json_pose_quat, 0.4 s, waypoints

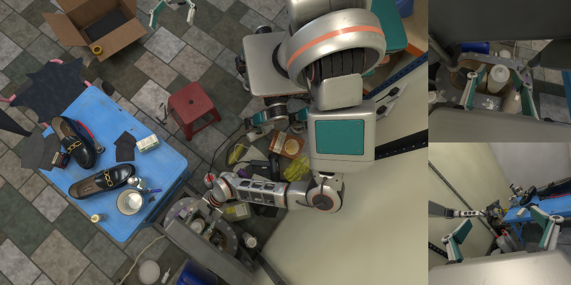R 536 -68 763, 25 97 -7, 90 -26 -34, 144. L 533 660 444, 51 54 -67, 73 -68 0, 71. Camera 445 569 1550, -2 -23 -97, -99 11 0
{"right": {"position": [0.536, -0.068, 0.763], "rotation": [0.504, -0.648, -0.341, -0.458], "gripper": 0.144}, "left": {"position": [0.533, 0.660, 0.444], "rotation": [0.162, -0.837, -0.365, -0.373], "gripper": 0.071}}

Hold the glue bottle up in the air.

{"right": {"rotation": [0.504, -0.648, -0.341, -0.459]}, "left": {"position": [0.537, 0.664, 0.391], "rotation": [0.193, -0.802, -0.352, -0.443]}}
